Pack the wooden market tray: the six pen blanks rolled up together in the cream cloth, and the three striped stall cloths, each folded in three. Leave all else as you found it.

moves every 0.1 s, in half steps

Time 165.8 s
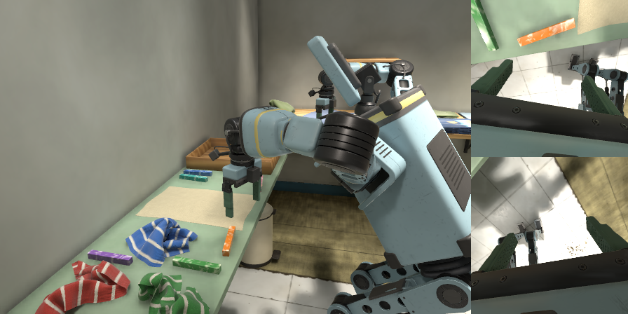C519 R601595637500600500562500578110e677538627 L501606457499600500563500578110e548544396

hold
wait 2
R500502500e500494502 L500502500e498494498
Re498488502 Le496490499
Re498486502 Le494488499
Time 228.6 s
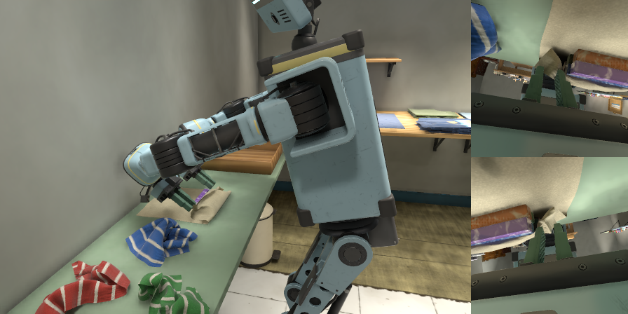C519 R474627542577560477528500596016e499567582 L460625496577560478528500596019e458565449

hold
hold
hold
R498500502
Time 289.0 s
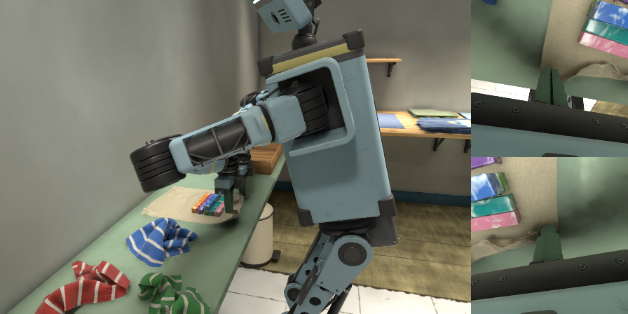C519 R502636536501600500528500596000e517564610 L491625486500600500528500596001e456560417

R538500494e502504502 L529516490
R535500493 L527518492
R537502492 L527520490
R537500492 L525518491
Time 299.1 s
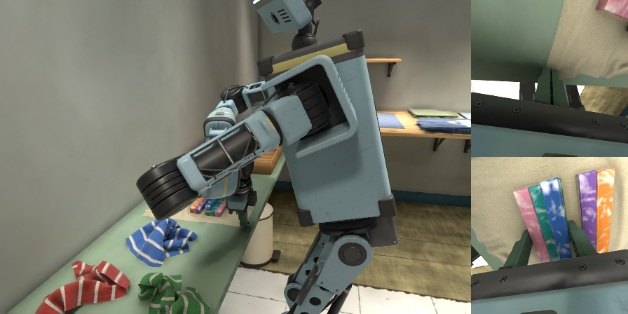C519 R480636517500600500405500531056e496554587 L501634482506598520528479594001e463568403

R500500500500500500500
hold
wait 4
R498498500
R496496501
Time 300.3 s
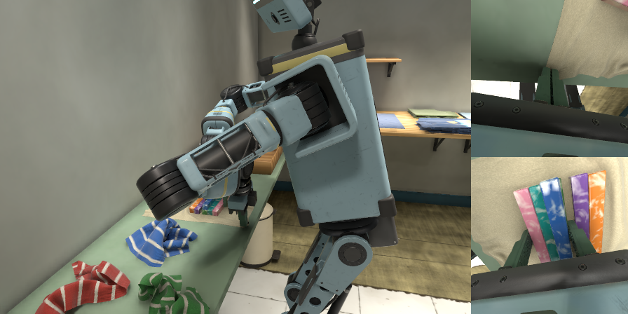C519 R477635518500600500404500529056e496553587 L501634482506598520528479594001e463568403

R482498504
R484498503500498500500
R485500505
R483502506500498502500
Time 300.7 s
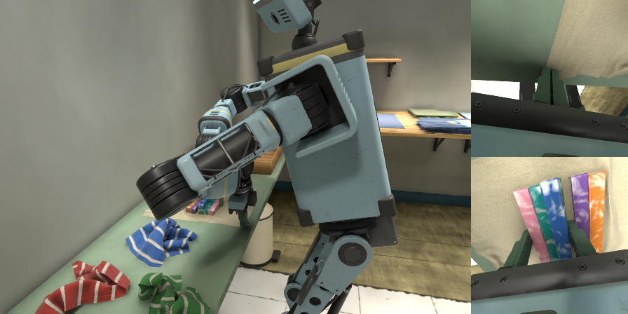C519 R474635519501600500404501528056e496553587 L501634482506598520528479594001e463568403

R488504502
R494504501
R496502501
R498500500500500500500
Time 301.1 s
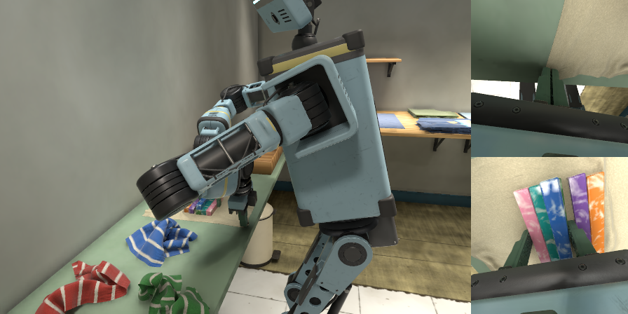C519 R472636519500600500404500528056e496553587 L501634482506598520528479594001e463568403

hold
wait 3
R498500500500500500524
R496500501
R496500501
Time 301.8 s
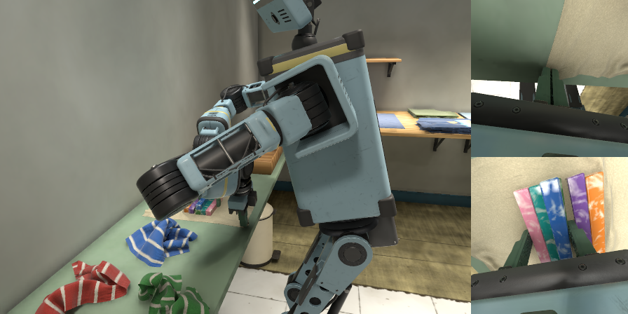C519 R472636519500600500404500528056e496553587 L501634482506598520528479594001e463568403

R496500501
R494500501
R494500501
hold
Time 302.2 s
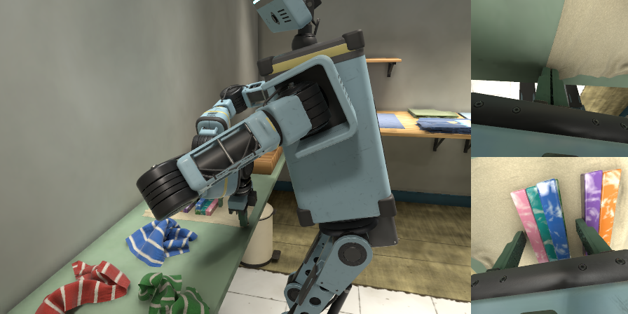C519 R470636520500600500404500528080e496553587 L501634482506598520528479594001e463568403

R498500500
hold
hold
hold
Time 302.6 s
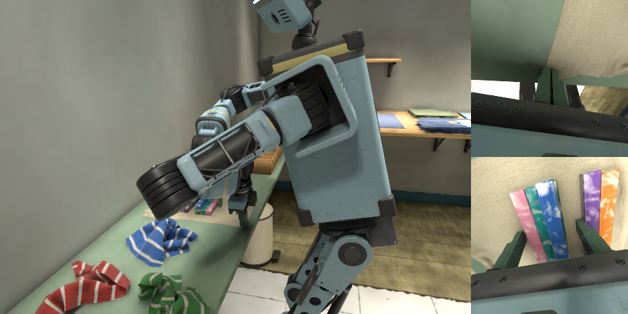C519 R470636520500600500404500528080e496553587 L501634482506598520528479594001e463568403

R500486500e496484501
R500470500
R496458501
R491456504
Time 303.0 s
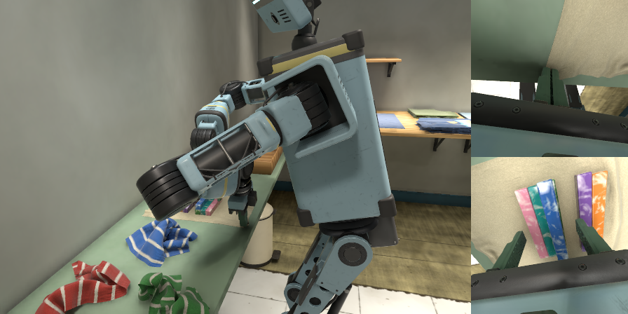C519 R470628520500600500404500528080e496549587 L501634482506598520528479594001e463568403

R471470510
R454488516
R445498518
R445500518
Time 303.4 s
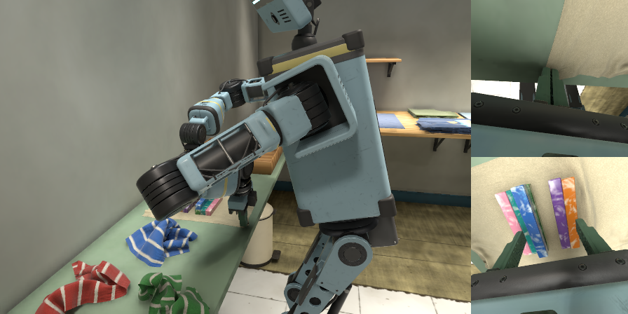C519 R459626523500600500404500528080e495547587 L501634482506598520528479594001e463568403

R456500513
R471500508
R486500503
R496500501
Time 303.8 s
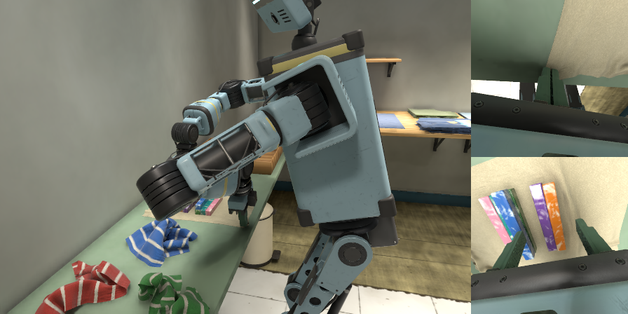C519 R454626525500600500404500528080e495548586 L501634482506598520528479594001e463568403

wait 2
R498504502500500500468
R498506502
R498508502500502500500
R498506502
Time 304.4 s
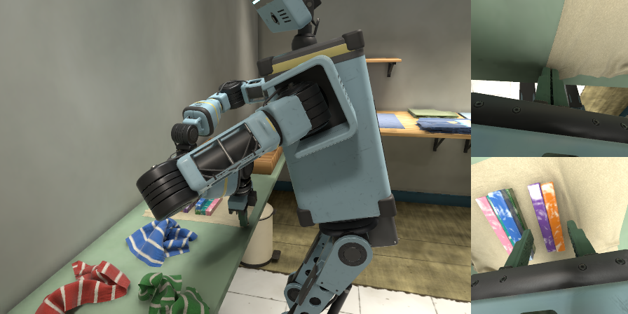C519 R454627525500600500404500528048e495548586 L501634482506598520528479594001e463568403

R500504502
hold
hold
hold
R500506500
